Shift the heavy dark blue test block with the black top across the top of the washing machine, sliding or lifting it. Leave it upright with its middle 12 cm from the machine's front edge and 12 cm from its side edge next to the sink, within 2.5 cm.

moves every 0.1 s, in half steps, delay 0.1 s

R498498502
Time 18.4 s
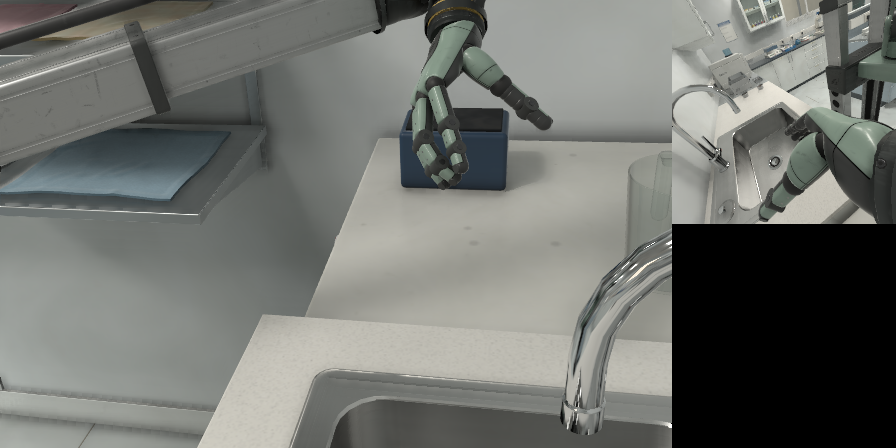C529 R533577427550563440419510442096t515488623i521606624m504606625r487607622e505549468

Rt500499499i500502499
Rt500492497i500509496m500505498r500503499
Rt499485492i500516491m500512493r500509495
Rt500480487i500522485m500520486r500516490
Rt501483486i500515488m500515488r500517488
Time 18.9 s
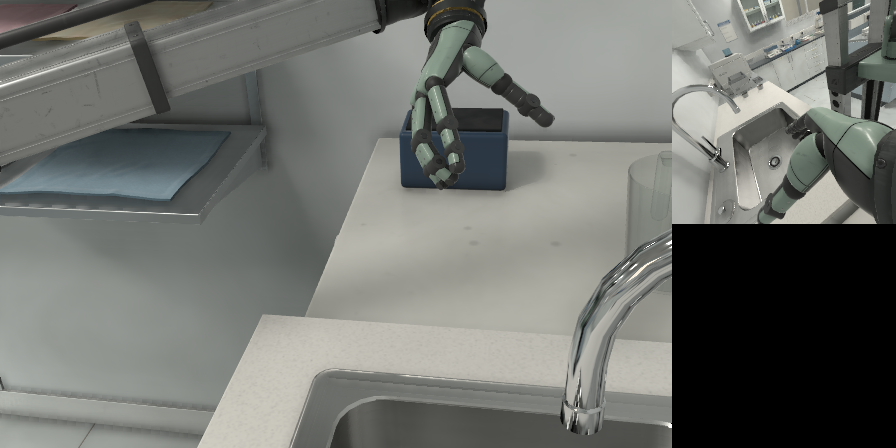C529 R533577427550563440419509442096t515481620i521612622m504611623r487610620e505549468

Rt499491492i500510490m500510492r500511491
Rt500495495i500505494m500506495r500507494
Rt500499498r500506495
hold
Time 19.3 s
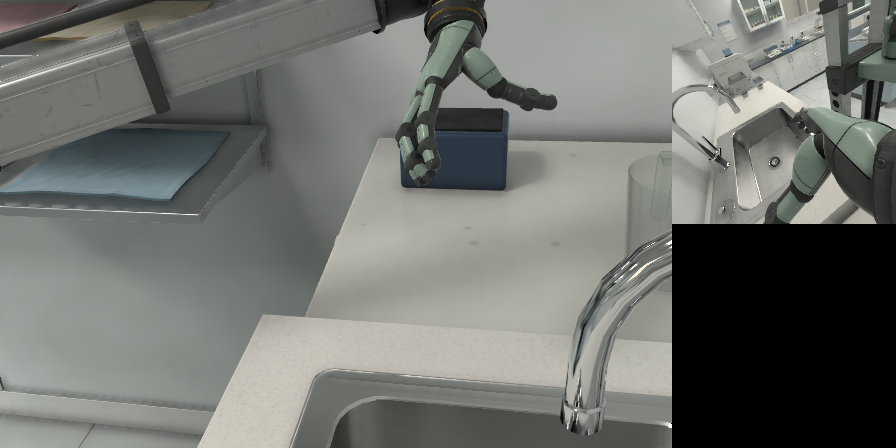C529 R533577427550563440419509442096t514465608i521629608m504628610r487627608e505549468

R499500508496496501500t500499499r500502498
R499502518492490501500
R500506535484480503500
R501510551476472504500
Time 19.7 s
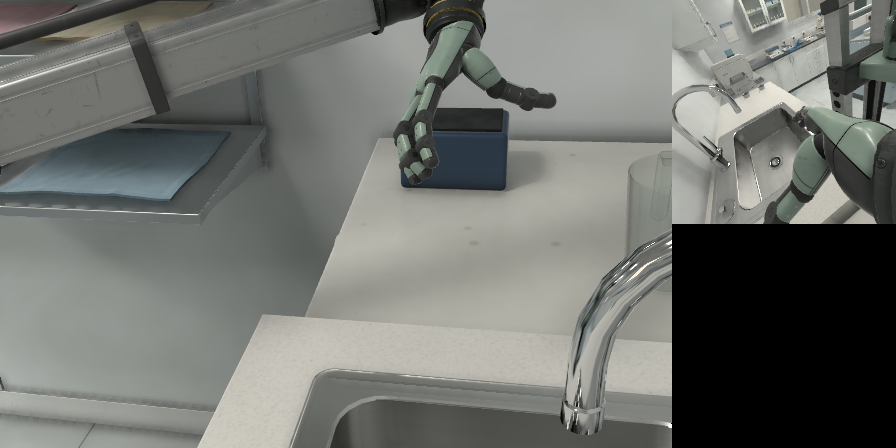C529 R533577428551562440420508441096t515464606i521630607m504630608r487631605e504550469

R500512561470466505500
R499514567466462504500
R500514569466462504500
R500514569466462504500
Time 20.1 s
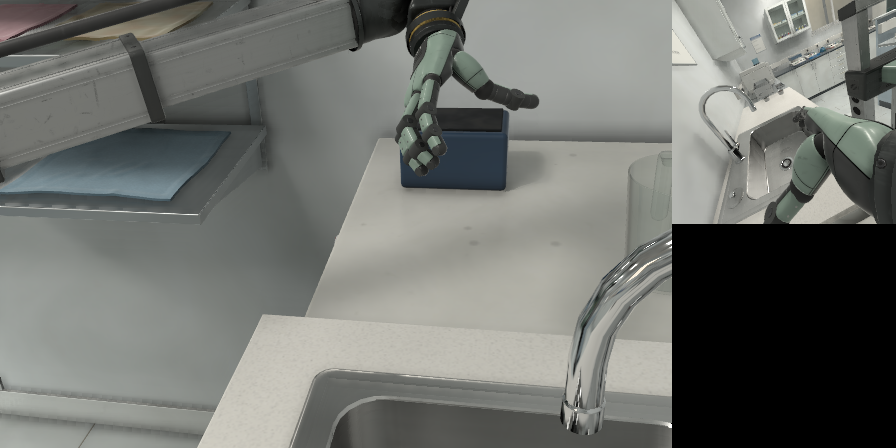C529 R533579436560555441431497427096t515463606i521630607m504630608r487631605e497558479

R500514569466462506500
R499514567466460506500
R499514567466460506500
R499514567466460506500
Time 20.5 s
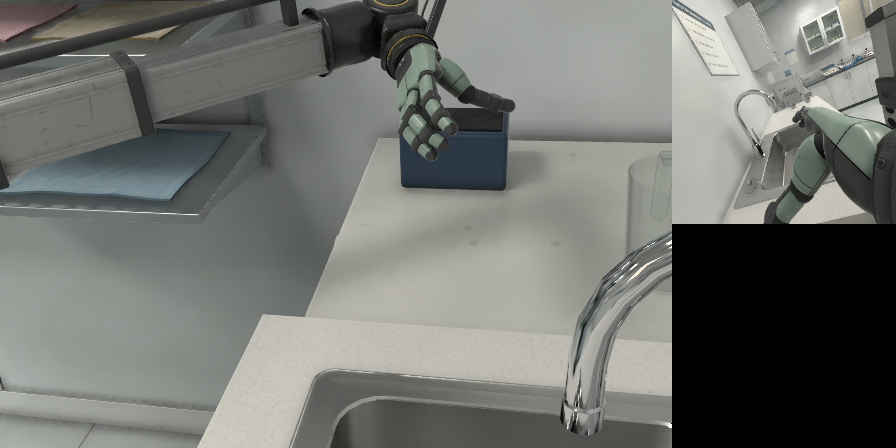C529 R534581447570546446449480417096t515463606i521630607m504630608r487631605e488568488

R499514567466462504500
R501514565468462503500
R501514565468462503500
R501514565466462506500
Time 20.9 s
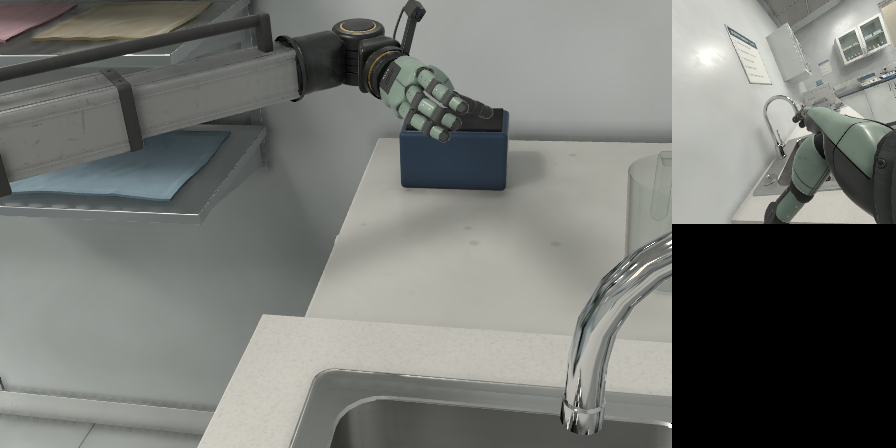C529 R535583458580539454469462413096t515463606i521630607m504630608r487631605e479577493

R499514565466462506500
R499514565466460506500
R501512565466460506500
R501512565466460506500
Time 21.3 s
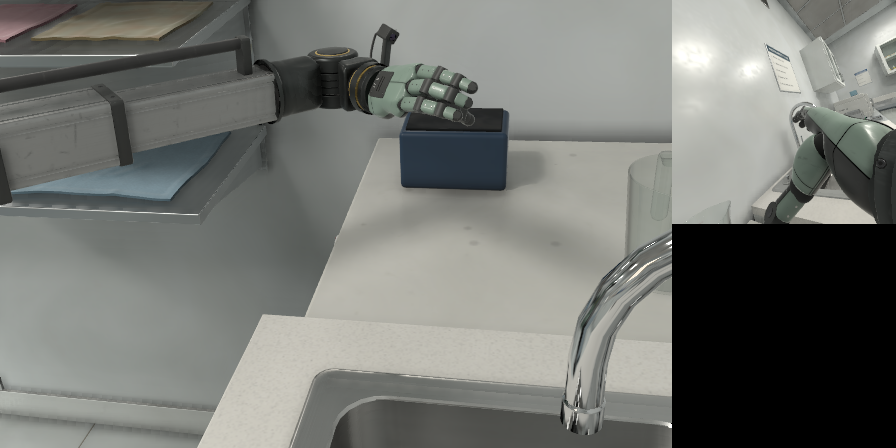C529 R535586469587534465489445417096t515463606i521630607m504630608r487631605e471585495

R501514565466462506500
R499514565466462506500
R499514565466462506500
R501512565466462506500
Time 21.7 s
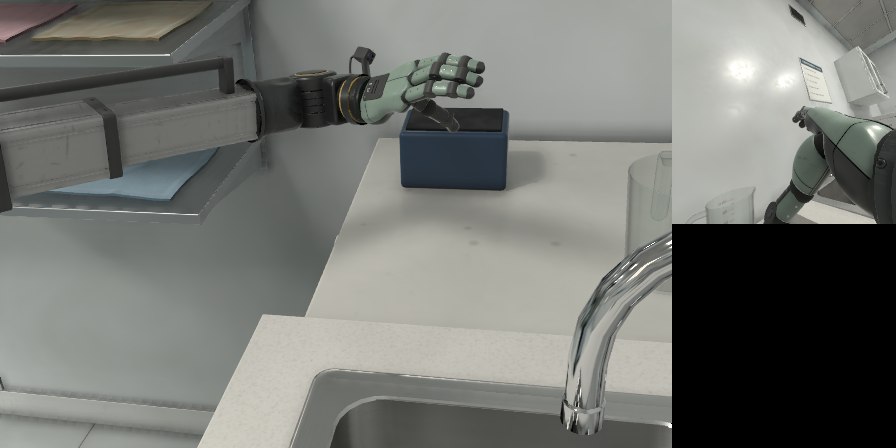C529 R536588480592532479508430429096t515463606i521630607m504630608r487631605e464590495

R501512565466462506500
R501512565466462506500
R499512565467462508500
R499512565467462508500
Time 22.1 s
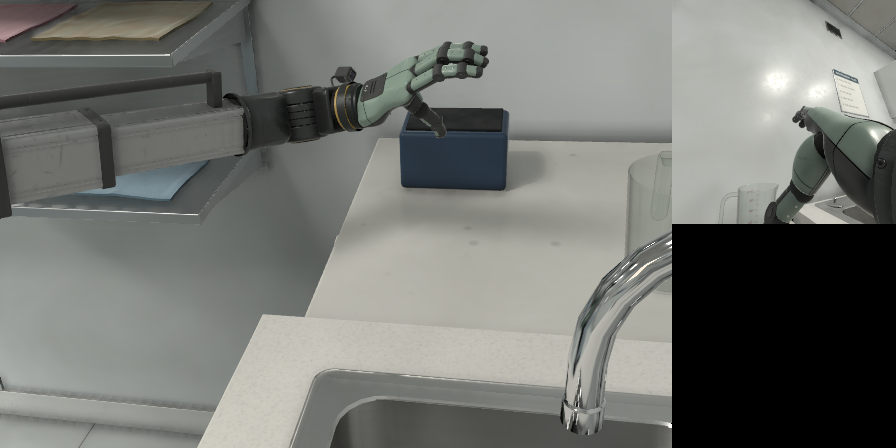C529 R536590491594532492524419447096t515463606i521630607m504630608r487631605e460594494

R499510565467462508500
R499510565467462508500
R499510567465462508500
R499510567465462508500
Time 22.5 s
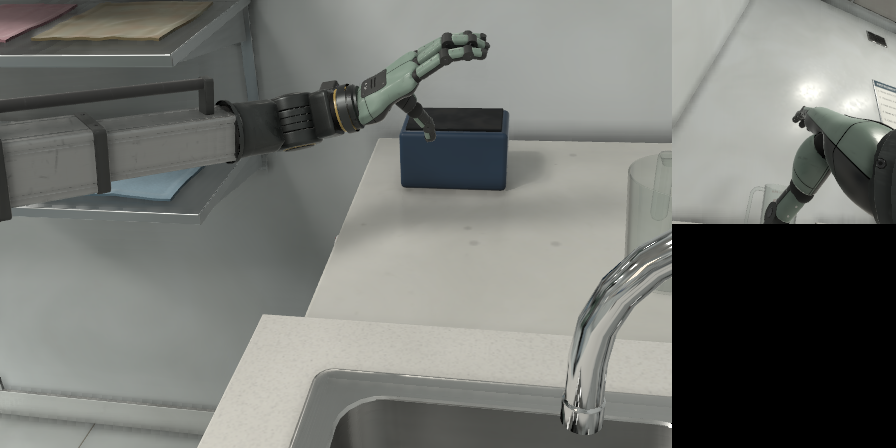C529 R536592503593537505536412470096t515463606i521630607m504630608r487631605e458595492

R501510567465462508500
R501510567465462508500
R501508567465462508500
R499508565465464510500
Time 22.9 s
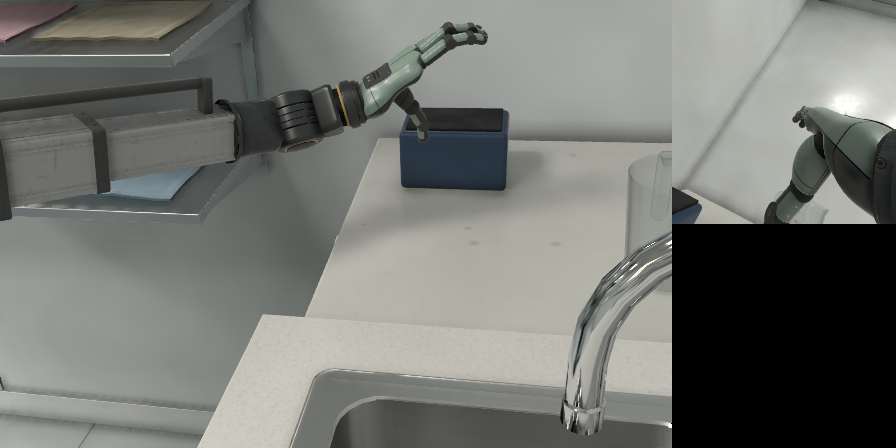C529 R536595514589543516544410497096t515463606i521630607m504630608r487631605e458594490

R499508565465464510500
R499510565465466510500
R499508565465466510500
R499508563466466512500
